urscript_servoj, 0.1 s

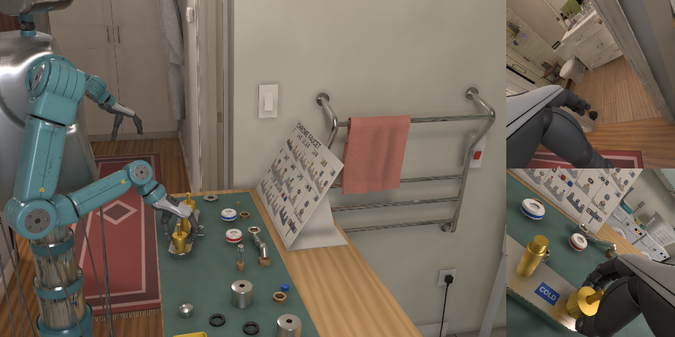R joints -26 10 -6 129 -21 -76 49, 286 -291 63, 0 0 -100, 79 -61 0, 40, tips 8 19 124, 26 73 125, 7 75 126. L joints 49 79 -80 131 23 -62 83, 371 335 162, 0 0 -100, -98 -20 0, 96, tips 15 12 123, 21 -106 124, 4 -106 125. Torso joints 481. Base. Camera -210 -1383 780, 52 76 -39, 83 -55 2
servoj([-0.4488, 0.1734, -0.1006, 2.2535, -0.3724, -1.3226, 0.8608]) # right
rq_move(150) # right
set_thumb([0.008, 0.019, 0.124]) # right
set_index([0.026, 0.073, 0.125]) # right
set_middle([0.007, 0.075, 0.126]) # right
servoj([0.8508, 1.3715, -1.3887, 2.2803, 0.4037, -1.0825, 1.4486]) # left
rq_move(0) # left
set_thumb([0.015, 0.012, 0.123]) # left
set_index([0.021, -0.106, 0.124]) # left
set_middle([0.004, -0.106, 0.125]) # left
set_torso([0.481])
set_base([0.000, 0.000, 0.0000])

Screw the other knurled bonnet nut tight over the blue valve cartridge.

servoj([-0.4443, 0.1877, -0.0978, 2.2798, -0.3564, -1.3518, 0.8535]) # right
rq_move(133) # right
set_thumb([0.010, 0.014, 0.124]) # right
set_index([0.025, 0.078, 0.125]) # right
set_middle([0.007, 0.080, 0.126]) # right
set_base([0.000, 0.000, 0.0001])
